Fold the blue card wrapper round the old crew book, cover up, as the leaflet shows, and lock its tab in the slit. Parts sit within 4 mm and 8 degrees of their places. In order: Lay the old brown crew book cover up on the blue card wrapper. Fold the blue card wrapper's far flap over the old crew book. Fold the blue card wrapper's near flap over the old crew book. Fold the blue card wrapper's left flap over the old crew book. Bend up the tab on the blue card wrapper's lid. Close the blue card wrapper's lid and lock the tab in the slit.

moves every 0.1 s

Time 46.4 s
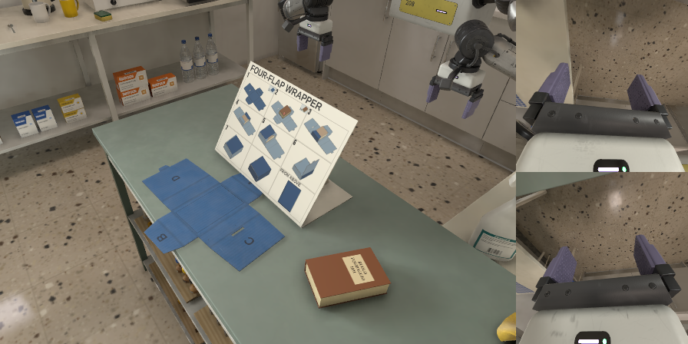C540 R541621537500600500439500580094e529608612 L625629465500600500439500580094e700615458

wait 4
R500499500 L500499500
R500495500e500495500 L500495500e500495500
R500489500e500489500 L500489500e500489500
R500482500e500483500 L500482500e500483500
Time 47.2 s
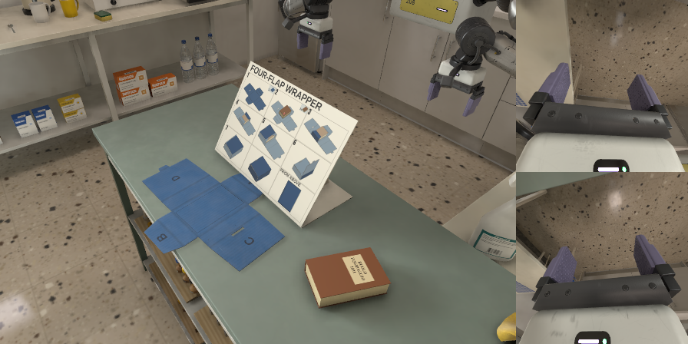C540 R541619537500600500439500580094e529605611 L625626465500600500439500580094e700613457

R500477500e500479499 L500477500e499479499
R500475500e499477499 L500475500e498478499
R500478500e500479499 L500478500e499480500
R500479500e500479500 L500479500e499480500
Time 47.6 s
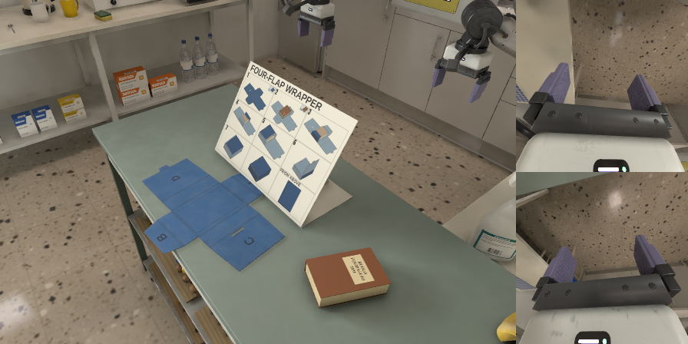C540 R541609537500600500440500580094e529596611 L625616465500600500439500580094e699604457

R500481500e500480500 L500481500e500480500
R500481500e500480500 L500481500e500480500
R500481500e500481500 L500481500e500480500
R500480500e500481500 L500481500e500480500
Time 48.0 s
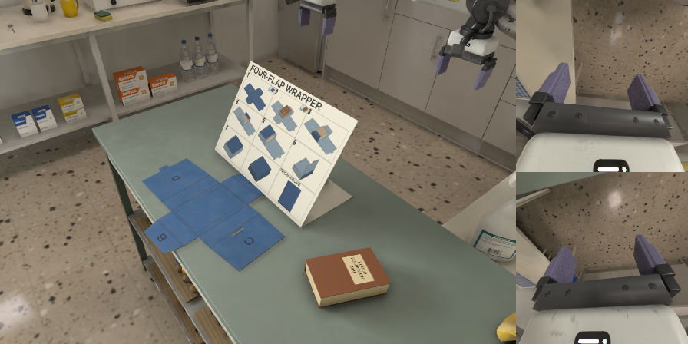C540 R541600537500600500440500580094e529587611 L625607465500600500439500580094e699595457

R500480500e500480500 L500480500e500480500
R500480500e500480500 L500480500e500480500
R500481500e500480500 L500481500e500481500
R500482500e500481500 L500482500e500481500
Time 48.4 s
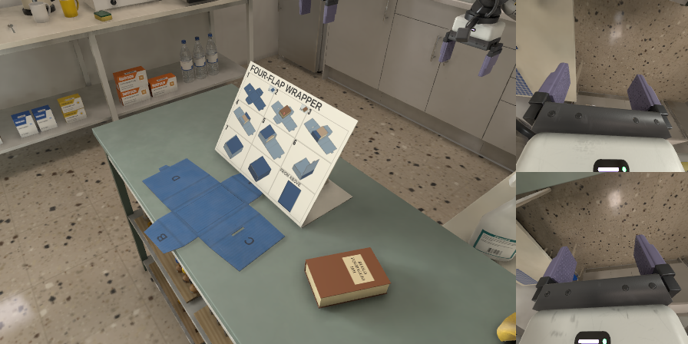C540 R541592537500600500439500580094e529579611 L625599465500600500439500580094e699586457

R500485500e501483501 L500485500e501482501
R500491500e501488502 L500491500e502486502
L500497500
hold
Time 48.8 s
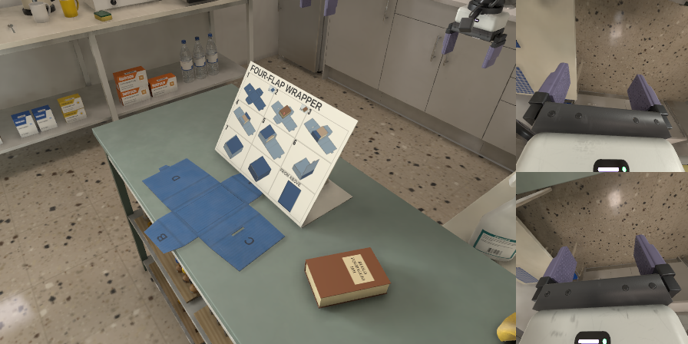C540 R541587537500600500440500580094e529573612 L625595465500600500439500580094e700581458

hold
hold
hold
hold
B502500500
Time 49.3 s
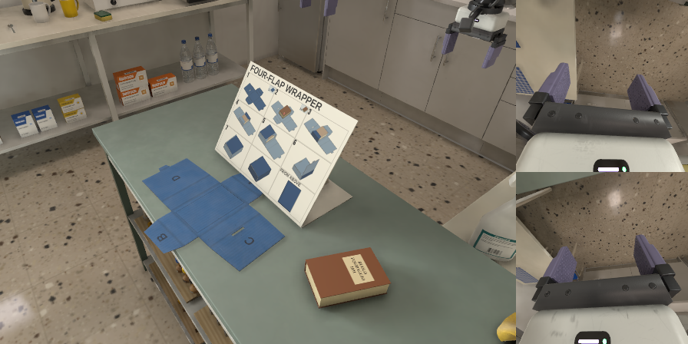C540 R541587537500600500440500580094e529573612 L625595465500600500439500580094e700581458

B507500500
B515500500
B524500500
B532500500
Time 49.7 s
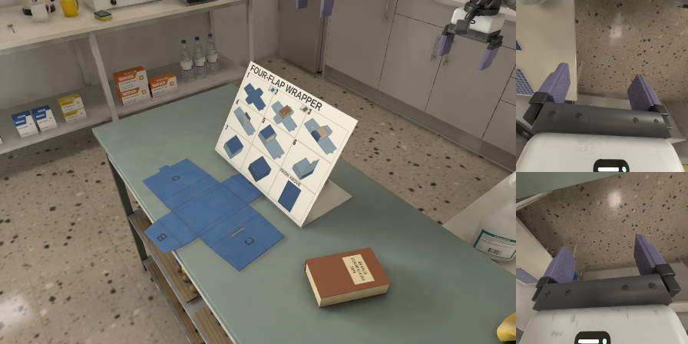C540 R537588534500600500439500580094e525573608 L621595461500600500439500580094e695581454

B539499501
B546499501
B552500500
B557500500
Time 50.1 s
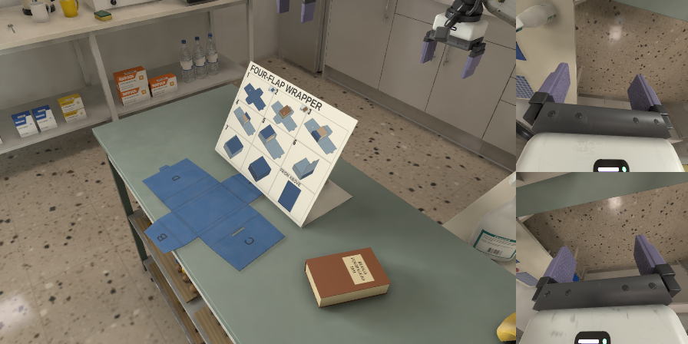C540 R521588522500600500439500580094e509573596 L605595450500600500439500579094e680581443

B561499501
B565499501
B568499500
B570499500
